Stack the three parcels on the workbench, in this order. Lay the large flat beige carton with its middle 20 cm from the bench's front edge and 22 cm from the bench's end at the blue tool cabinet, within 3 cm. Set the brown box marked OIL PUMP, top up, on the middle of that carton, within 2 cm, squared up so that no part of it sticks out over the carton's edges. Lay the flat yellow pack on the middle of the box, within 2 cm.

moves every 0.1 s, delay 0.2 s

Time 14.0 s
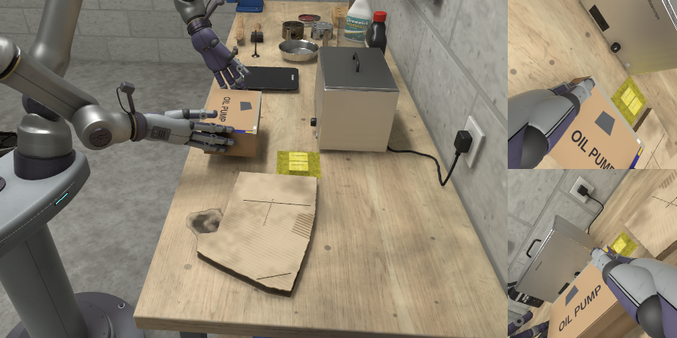C536 R464631480532510594587535466037t561614582i534660604m505676603r477664601 L478619500509525404451417474038t561386582i534337600m506324603r477335599

R502495501i499494506m500483519r502487515 L501499477493504500500m500512515r501511513
R505495490i499493507m500481521r502485516 L504499465m500513515
R509494477i499493507m500480521 L507500452492505501500i499509510m500514516
R511494468503493497500i499493507m500480522r502485515 L509500443492505501500i499510511m500515517r501511513
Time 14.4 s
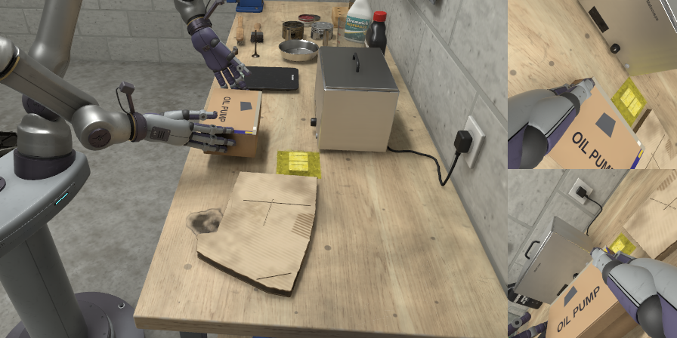C536 R465631475533511594587535465035t561614582i533658605m505674605r478662604 L480619496509526404450418473037t561386582i534339603m505326605r477336601

R512495463m500478522 L510501436492505501500i499511512m500515517r501512514
R513495461r502486514 L510501433492505501500i499511512m500516518r501512514
R513495462m500478521 L511501433i499511512m500517518r502513515
R513496463503492497500i499496505 L511501433491505501500m500518519r502514515
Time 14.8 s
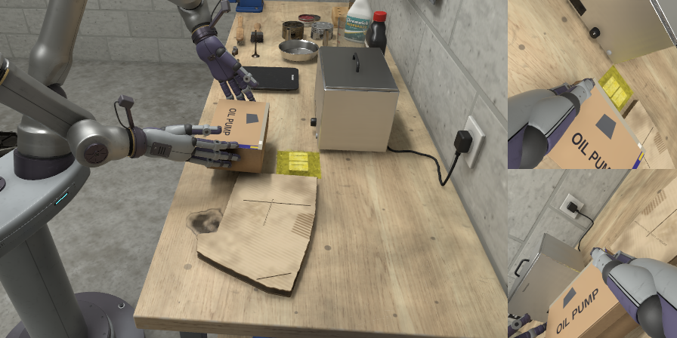C536 R470631457535511593586535463033t561614582i533656607m505672609r478660606 L485620478508526404450418474036t561386582i534340604m506327606r477337602

R513497463 L510501433i499511512m500519520
R514497463r501488513 L510501432491505501500
R513498463503491497500m500478521r501488512 L510501432m500519519r502514514
R513499465i500497504 L510501433492506501500
